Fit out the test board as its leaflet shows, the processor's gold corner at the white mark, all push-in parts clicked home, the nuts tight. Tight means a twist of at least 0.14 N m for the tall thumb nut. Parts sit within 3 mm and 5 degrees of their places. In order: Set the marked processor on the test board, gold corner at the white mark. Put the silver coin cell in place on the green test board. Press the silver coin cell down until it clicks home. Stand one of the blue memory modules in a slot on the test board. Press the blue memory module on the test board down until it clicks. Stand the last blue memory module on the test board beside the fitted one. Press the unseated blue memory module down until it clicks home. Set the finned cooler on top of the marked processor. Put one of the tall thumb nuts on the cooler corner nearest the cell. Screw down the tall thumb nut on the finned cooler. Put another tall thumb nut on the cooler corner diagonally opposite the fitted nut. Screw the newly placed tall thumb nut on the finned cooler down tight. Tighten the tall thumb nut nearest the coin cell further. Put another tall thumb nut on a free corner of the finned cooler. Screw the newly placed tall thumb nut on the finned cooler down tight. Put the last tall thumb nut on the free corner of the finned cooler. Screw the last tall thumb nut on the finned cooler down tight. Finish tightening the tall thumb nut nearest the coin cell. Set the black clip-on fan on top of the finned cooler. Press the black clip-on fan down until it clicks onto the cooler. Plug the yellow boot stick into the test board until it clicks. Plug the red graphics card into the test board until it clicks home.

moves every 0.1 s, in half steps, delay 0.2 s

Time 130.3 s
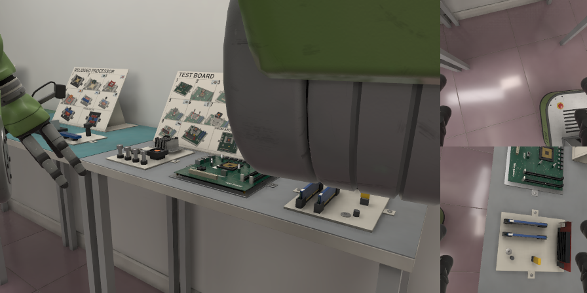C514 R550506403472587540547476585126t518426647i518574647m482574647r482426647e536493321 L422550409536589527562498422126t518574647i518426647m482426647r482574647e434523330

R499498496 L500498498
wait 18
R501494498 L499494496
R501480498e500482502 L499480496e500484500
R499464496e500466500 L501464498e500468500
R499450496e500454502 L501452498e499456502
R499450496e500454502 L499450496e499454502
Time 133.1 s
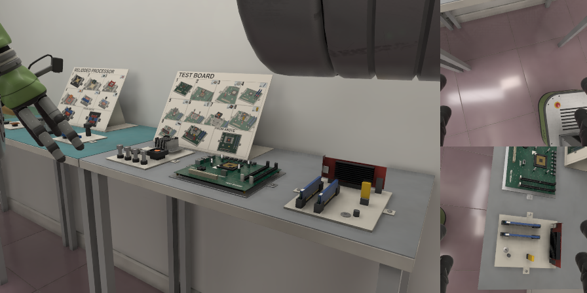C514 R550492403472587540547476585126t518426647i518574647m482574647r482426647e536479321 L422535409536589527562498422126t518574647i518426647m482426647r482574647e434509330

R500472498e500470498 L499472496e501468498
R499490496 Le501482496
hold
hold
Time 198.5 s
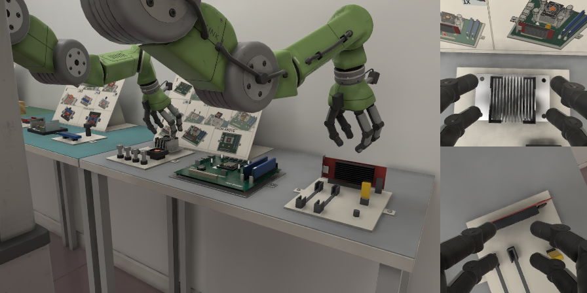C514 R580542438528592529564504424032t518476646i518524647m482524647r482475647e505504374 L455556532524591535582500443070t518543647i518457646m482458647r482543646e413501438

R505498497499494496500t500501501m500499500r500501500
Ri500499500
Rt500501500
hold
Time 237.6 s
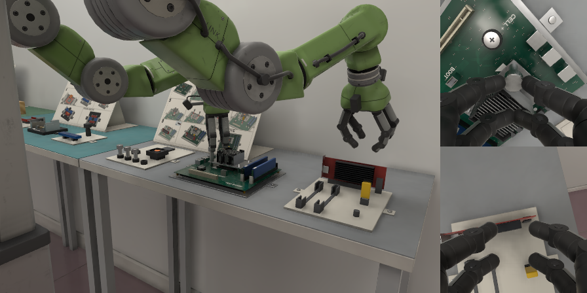C514 R584541437530590530571500429030t518477647i518523647m482523647r482477647e505504373 L499557483507600500508500600014t518514647i518484646m482495643r482507643e434509437

L491498491500570500500t500501500i500499500m500499500r500501500
L496498498500526500500t500502500i500499500m500498500r500502500
Lt500502499i500499499m500498500r500502500
Lt500505500i500496500m500493501r500507501
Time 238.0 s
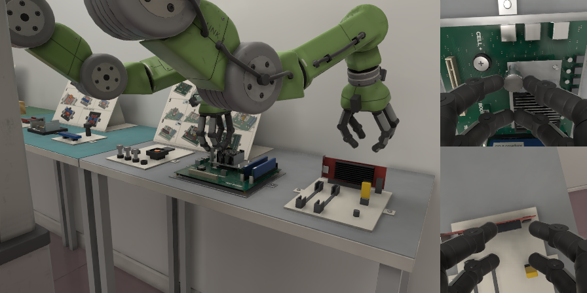C514 R584541437530590530571500429030t518477647i518523647m482523647r482477647e505504373 L498557480505600495566500575018t518516647i518482646m482493643r482508643e434508437

Lt500504500i500495500m500490502r500509502
L497494500t500502500i500496500m500491502r500508502
L496478498t500502500m500491502r500508502
L490464500
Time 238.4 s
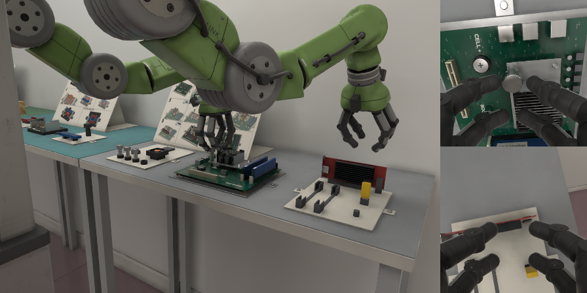C514 R584541437530590530571500429030t518477647i518523647m482523647r482477647e505504373 L498557480505600495567500575026t518521647i518478646m482486645r482515645e434507437

L460464509500498500500m500495501r500504501
L425472519500496500500i500500501r500503501
L395484525500494500500
L380494531500494500500r500501500
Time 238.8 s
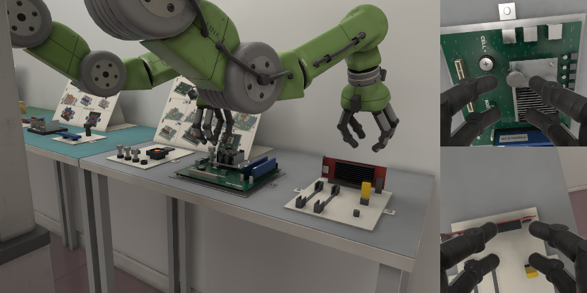C514 R584541437530591530571500429030t518477647i518523647m482523647r482477647e505504373 L492551482505600496566500575029t518522647i518477646m482479646r482521646e429507436

L376500532498492501500
L376500532498492501500
L376502532501494502500
L380504531501494502500
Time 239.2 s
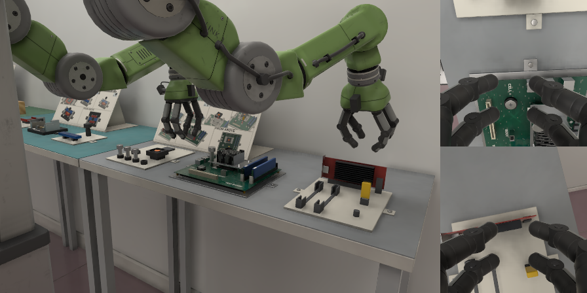C514 R583541437530590530571500429030t518477647i518523647m482523647r482477647e505504373 L468549488506600496562500579029t518522647i518477647m482478646r482522647e417508432

L392516528500494503500
Re501502502 L412530521500494503500e479500488
L446540511
L479538505
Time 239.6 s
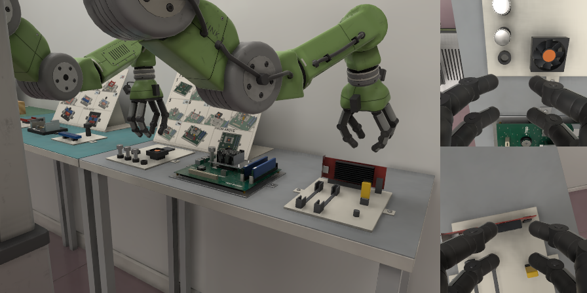C514 R583541437530590530571500429030t518477647i518523647m482523647r482477647e505504373 L444551494507600496558500581029t518522647i518477647m482478646r482522646e410508428

L496524501
hold
hold
hold
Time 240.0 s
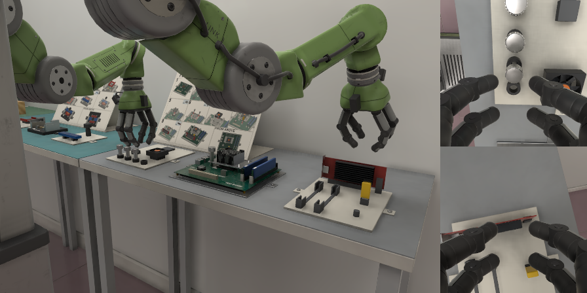C514 R584541437530590530571500429030t518477647i518523647m482523647r482477647e505504373 L439558496506600496558500582029t518522647i518477647m482478646r482522646e409510427

L498510497
L498520497
L500524497
L499522498
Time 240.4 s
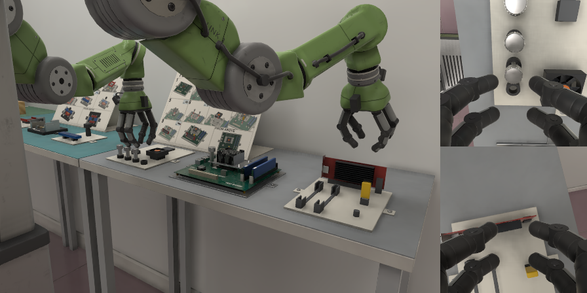C514 R583541437530590530571500429030t518477647i518523647m482523647r482477647e505504373 L439560495506600496558500582029t518522647i518477647m482478646r482522646e409510427

L499514498
hold
hold
Lt500497500i500504499m500502500r500498500
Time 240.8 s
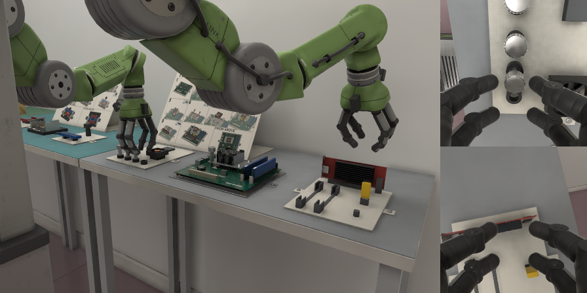C514 R584541437530590530571500429030t518477647i518523647m482523647r482477647e505504373 L440563495506600496558500582029t518522647i518477647m482478646r482522646e409511426

Lt500495500i500506499m500504500r500495500
Lt500495500i500506500
Lt500495500i500505500m500504500r500495500
Lt500495500i500504500m500504500r500495500
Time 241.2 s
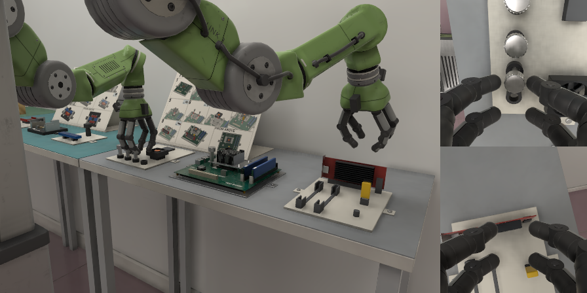C514 R583541437530590530571500429030t518477647i518523647m482523647r482477647e505504373 L440563495506600496558500582020t518518647i518482646m482481646r482519646e409511426

Lt500499500i500502500m500504500r500495500
Lt500501500i500501500m500504500r500495500
Lm500504500r500495500
Lm500504500r500495500
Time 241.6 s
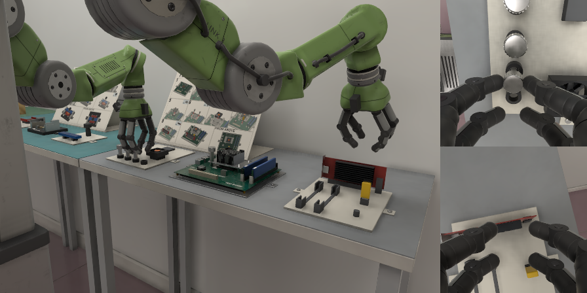C514 R584541437530590530571500429030t518477647i518523647m482523647r482477647e505504373 L440563495506600496558500582017t518516647i518483647m482485646r482514647e409511426

Lm500504500r500495500
Lm500504500r500495500
Lm500504500r500495500
Lm500504501
